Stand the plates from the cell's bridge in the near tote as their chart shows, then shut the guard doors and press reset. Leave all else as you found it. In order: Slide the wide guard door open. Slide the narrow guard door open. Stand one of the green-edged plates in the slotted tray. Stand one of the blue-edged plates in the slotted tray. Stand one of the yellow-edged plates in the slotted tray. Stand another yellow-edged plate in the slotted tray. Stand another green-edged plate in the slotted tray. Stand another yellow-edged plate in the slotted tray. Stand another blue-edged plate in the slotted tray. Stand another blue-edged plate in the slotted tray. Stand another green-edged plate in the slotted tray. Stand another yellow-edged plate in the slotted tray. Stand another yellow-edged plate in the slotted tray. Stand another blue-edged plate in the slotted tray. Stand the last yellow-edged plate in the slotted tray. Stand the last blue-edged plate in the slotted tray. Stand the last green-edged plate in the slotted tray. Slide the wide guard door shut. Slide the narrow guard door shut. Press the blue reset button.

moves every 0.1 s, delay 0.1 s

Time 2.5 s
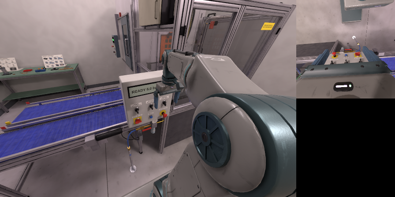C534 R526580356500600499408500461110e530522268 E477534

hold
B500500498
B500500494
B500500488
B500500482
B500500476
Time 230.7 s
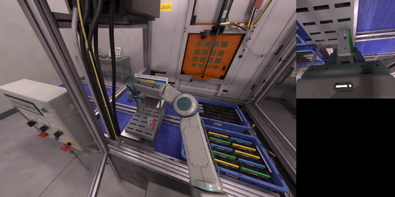C535 R484622413511592538406498533050e542566332 E516535

hold
hold
R499510502499500500500e499509505
R499519503498500499500e497514509
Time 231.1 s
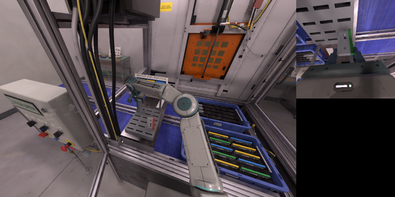C535 R484622413512592538406498533050e543566332 E516535

R499516503e497510506
R499505501500500500510
hold
R500500500500500500500
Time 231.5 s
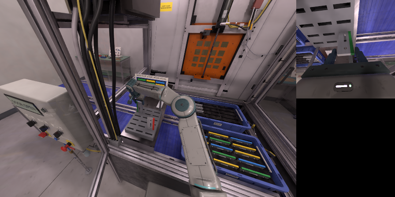C535 R484627414512593536406500533060e542570334 E516535

hold
R500497500
R501485499
R500473499500502501495
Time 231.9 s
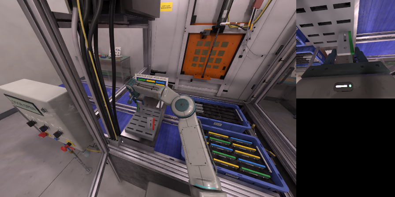C535 R484625414512593536406500533060e541569334 E516535

R499471499498511505500
R498479499495522510494
R498491499493532514500
R497499499492537517493e489514507
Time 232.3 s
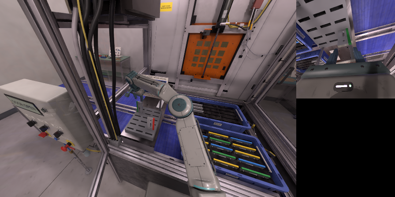C535 R483616414510595529416493553049e538568333 E516535

R496502499492540518500
R496503499491540518494
R495503499491540518500
R494503500492539518494
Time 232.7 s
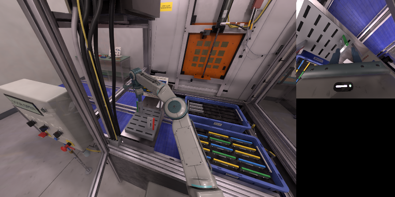C535 R482617414497599513462487592036e534573335 E516535

R495502501492539517500e514504504
R495501501492537517497e519503504
R496501501494529514500
R498501501496521509500
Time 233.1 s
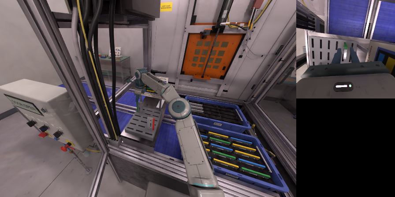C535 R479618414477597508522497597027e541575337 E516535

R498500500497512505500
R499500500499505503500
hold
R501499500500500500500
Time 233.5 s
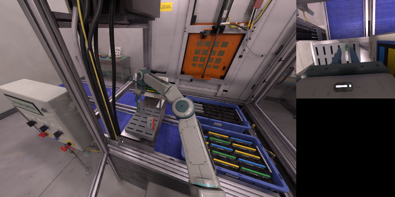C535 R479618414473596509533501594027e543575337 E516535

hold
hold
hold
hold
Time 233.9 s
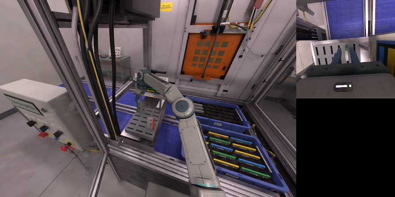C535 R479618414473596509533501594027e543575337 E516535

R499512500
R499523501
R500527501
R500523501
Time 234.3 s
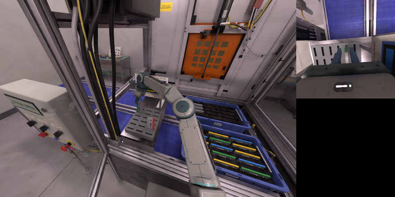C535 R478624414473596509533501594027e544576337 E516535

R499514500
R500505500500500500473
hold
hold
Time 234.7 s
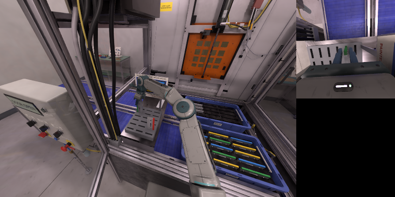C535 R478629414473596508533501594009e545577338 E516535

hold
R500497499
R500487499
R500474500e494496499
R500465500e489495497
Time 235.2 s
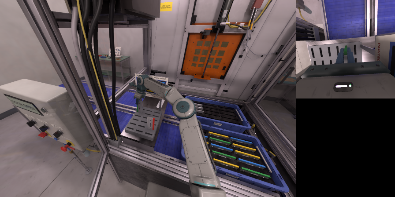C535 R478624414473596509533501594009e544576338 E516535

R504464499e491492496
R521475492
R541489486
R558497482
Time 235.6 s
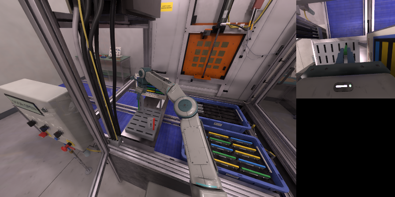C535 R484614412473596509533501594009e546573336 E516535

R563498479499500501500e563480478
R564499477e561484475
R565498477e555485472
R566498477e550487470
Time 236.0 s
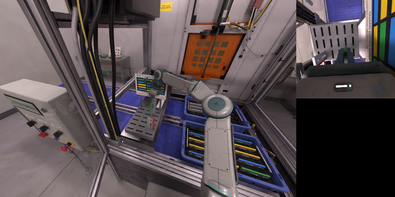C535 R509614404472596509533501594009e571564327 E516535

R565499477499498499500e545490469
R566502479498492496500e538497475
R566504481497483493500e530503483
R559509487496472489500e517509497
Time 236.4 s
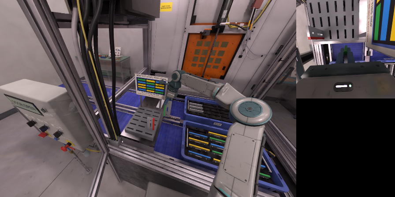C535 R537614395475597506526501597009e590560314 E516535

R552512492494464485500e504512507
R546514496494459483500e498512512
R544513497494458483500e497510510
R545513497493458484500e499508507
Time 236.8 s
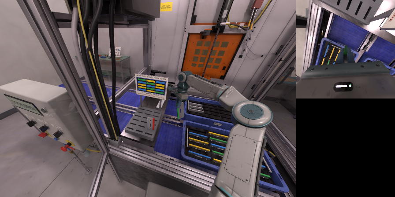C535 R559619391497600492475507596009e595564315 E516535

R545513498492458485500e501507505
R543515499490458486500e503508505
R542517499487459487500e500504503
R541518499483460489500e496503504
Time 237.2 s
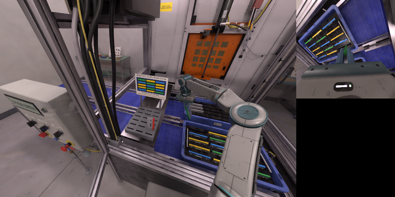C535 R577625390524596487428527564009e595567317 E516535

R539519500480460491500e496505506
R537520500477462493500e493506509
R536521500474464494500e492509512
R534522500472466494500e487510515
